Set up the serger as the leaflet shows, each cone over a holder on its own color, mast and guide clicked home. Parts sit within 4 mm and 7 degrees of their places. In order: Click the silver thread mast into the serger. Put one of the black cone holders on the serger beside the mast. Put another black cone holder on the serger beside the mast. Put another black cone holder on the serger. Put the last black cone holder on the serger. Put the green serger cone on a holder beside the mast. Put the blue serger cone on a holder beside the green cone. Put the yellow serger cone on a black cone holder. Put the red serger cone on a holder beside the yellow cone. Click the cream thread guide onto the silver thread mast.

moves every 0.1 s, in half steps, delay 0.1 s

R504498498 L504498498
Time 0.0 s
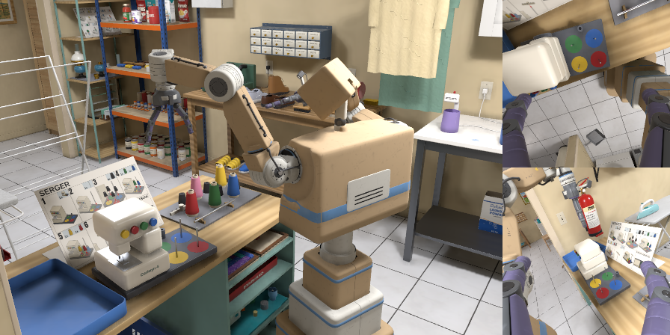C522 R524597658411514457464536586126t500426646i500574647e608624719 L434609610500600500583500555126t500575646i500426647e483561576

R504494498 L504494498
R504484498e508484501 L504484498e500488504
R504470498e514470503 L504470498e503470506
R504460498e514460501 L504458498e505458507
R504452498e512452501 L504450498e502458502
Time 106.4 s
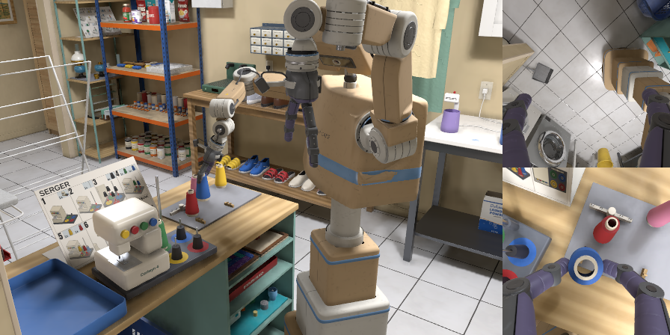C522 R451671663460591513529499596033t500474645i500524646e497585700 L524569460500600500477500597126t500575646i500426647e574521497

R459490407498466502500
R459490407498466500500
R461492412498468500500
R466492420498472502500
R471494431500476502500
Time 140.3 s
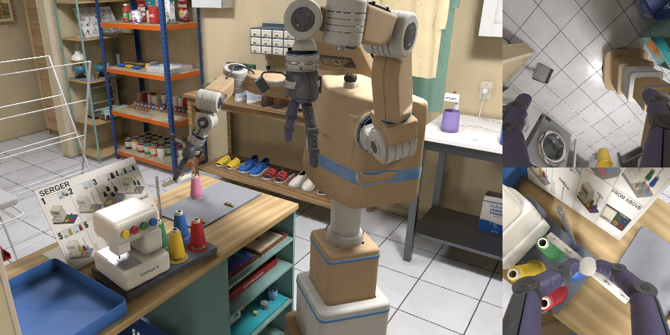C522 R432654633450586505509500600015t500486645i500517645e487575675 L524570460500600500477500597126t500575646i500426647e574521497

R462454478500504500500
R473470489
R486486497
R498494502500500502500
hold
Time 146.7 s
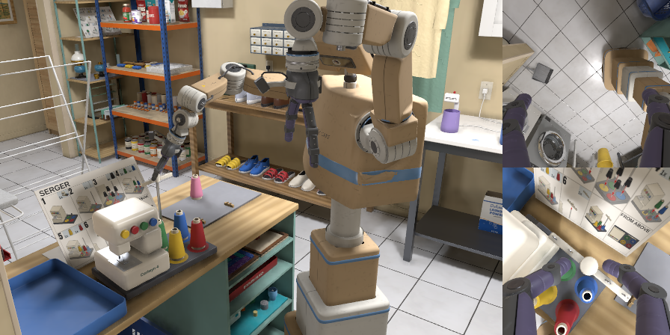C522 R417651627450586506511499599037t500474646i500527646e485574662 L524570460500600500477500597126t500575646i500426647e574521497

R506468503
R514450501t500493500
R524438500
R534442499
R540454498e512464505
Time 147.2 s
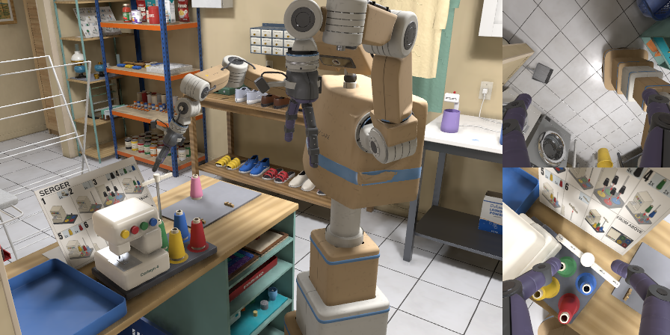C522 R420640627450586506511500599059t500462646i500537646e487568664 L524570460500600500477500597126t500575646i500426647e574521497

R536468498e512468501
R526480501e508478499
R514490501
hold
hold
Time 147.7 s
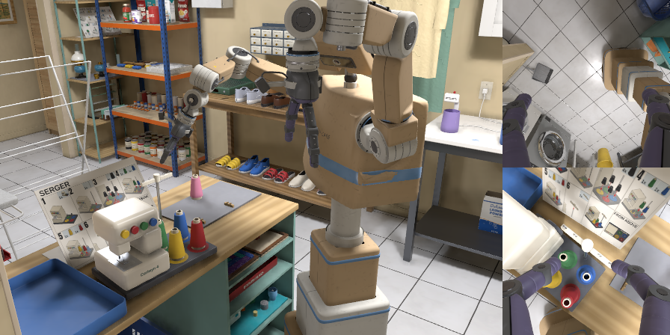C522 R427634626450586506511499599059t500462646i500538646e489561666 L524570460500600500477500597126t500575646i500426647e574521497

hold
hold
hold
hold
hold
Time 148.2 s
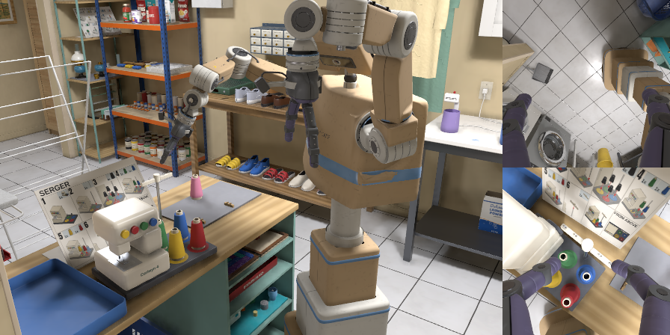C522 R427634626450586506511499599059t500462646i500538646e489561666 L524570460500600500477500597126t500575646i500426647e574521497

hold
hold
hold
hold
hold
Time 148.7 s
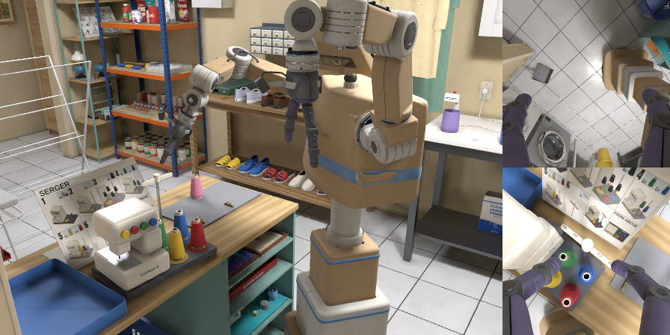C522 R427634626450586506511499599059t500462646i500538646e489561666 L524570460500600500477500597126t500575646i500426647e574521497

done
